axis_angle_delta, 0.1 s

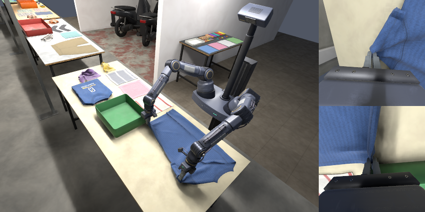R 619 -246 49, 0 0 -100, 100 0 0, 5. L 745 246 64, 41 0 -91, -91 1 -41, 4. Base. Camera 1233 513 1045, -53 -55 -64, -76 64 8

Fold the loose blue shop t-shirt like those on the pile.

right position: 0.4 0.0 -0.2; gripper: 0.4
left position: 0.0 0.6 -0.2; rotation: 0.14 -0.97 0.21 0.1; gripper: 0.0
base: 0.0 0.0 0.0
